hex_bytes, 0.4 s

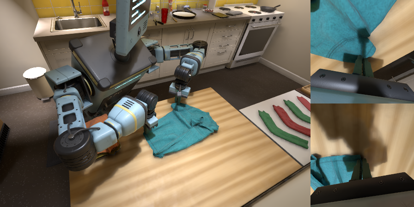R -20 632 479, -1 100 0, -63 -1 78, 4. L 159 633 694, 0 100 0, -91 0 42, 4. Base. Camera 648, 3 68 73, 100 -4 0

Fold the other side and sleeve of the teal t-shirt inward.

80D8257AB8017F1819FFF7EA7FD7937F77F68ADF2D800800800
